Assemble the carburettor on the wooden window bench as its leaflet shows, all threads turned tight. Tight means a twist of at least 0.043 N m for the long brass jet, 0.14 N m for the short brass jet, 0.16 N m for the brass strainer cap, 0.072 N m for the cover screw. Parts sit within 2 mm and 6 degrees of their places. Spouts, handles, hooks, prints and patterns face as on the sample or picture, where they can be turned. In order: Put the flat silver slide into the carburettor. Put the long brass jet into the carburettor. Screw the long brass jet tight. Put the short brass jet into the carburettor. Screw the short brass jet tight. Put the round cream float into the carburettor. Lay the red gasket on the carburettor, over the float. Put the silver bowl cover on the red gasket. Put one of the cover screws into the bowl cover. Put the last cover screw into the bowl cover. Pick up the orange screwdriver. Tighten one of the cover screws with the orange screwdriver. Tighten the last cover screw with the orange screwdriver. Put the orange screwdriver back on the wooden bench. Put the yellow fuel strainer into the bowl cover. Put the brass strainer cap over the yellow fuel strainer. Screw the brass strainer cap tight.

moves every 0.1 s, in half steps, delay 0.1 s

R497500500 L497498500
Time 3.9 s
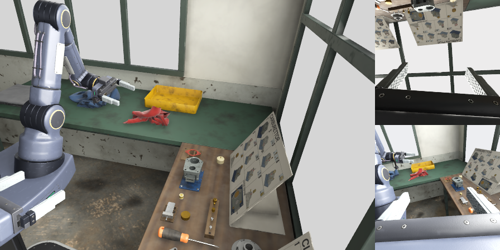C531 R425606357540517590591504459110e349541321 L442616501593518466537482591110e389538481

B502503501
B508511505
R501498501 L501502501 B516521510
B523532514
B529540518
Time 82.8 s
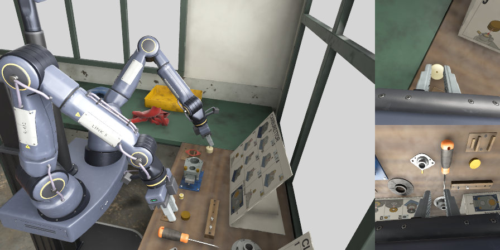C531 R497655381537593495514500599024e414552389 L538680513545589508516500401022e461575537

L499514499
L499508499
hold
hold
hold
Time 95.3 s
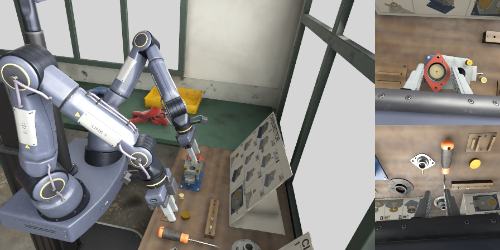C531 R497655381537593495514500599024e414552389 L518667468540591491479500402050e460568526

L497506500
L497508500
L500506500
L500504500
hold
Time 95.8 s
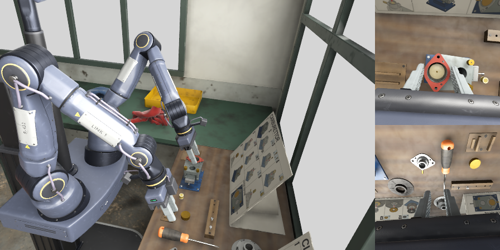C531 R497655381537593495514500599024e414552389 L518669468540591491479500402050e461569526

L497500500
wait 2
L497500500
L497504500
L499506499
L499504499
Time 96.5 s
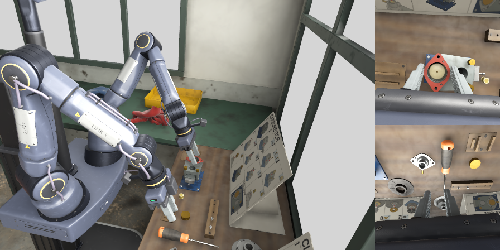C531 R497655381537593495514500599024e414552389 L518670468540591491479500402050e462569526

hold
hold
L499500501500500500512
hold
hold
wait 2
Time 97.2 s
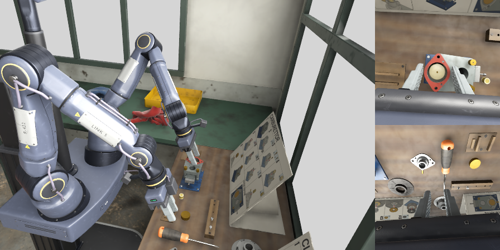C531 R497655381537593495514500599024e414552389 L518671468539591491479500402060e462569526

hold
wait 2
R497512494503504506500 L499490499
R497528489506508511522 L499482499
R497552477507516521500 L499468501
R496574467510524532500 L499456507
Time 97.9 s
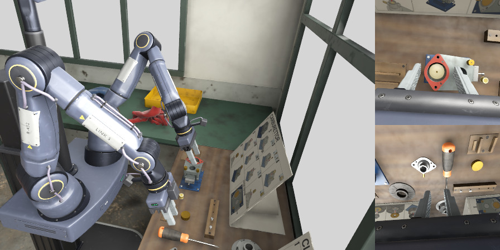C531 R497659379531595496519498598024e418553389 L518669468539592491479500402062e461569526

R496584465512528537500 L503454523500494500500
R496580467511526534500 L506462545500488503500
R494560475507520527500 L510472575500482503500
R496536484503512517500 L515482596500476503500
R496516493501506507500 L516488612500472503500
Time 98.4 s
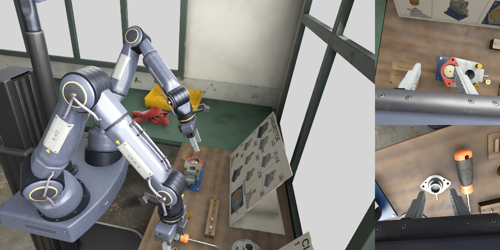C531 R497679371502600500540500592046e443563391 L520659480539592495489499401062e450564528

L516490614500472503500
L518490616501472501500
R500498500 L518490613501472501500
L518490616501470501500
L516490614501470501500
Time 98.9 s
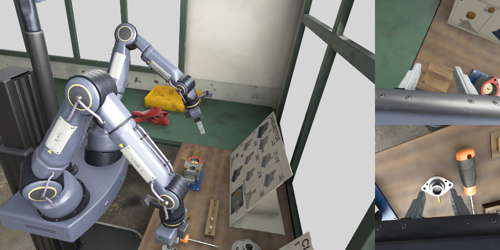C531 R497680371500600500541500591046e446564390 L525657511537593505515499401062e440562530

L515490607501474499500
L515490596501476499500
L509492568501482499500
L504496544501488499500
L502496521
